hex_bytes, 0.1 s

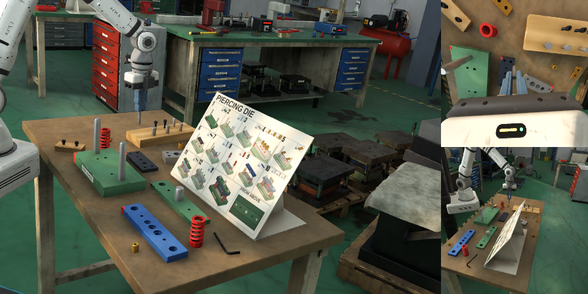R -214 484 1497, 0 100 0, 64 0 77, 8. Base. Camera 652, 4 37 93, 99 -11 0

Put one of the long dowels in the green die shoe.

7BA6E484B80E8008A1FF6800800800
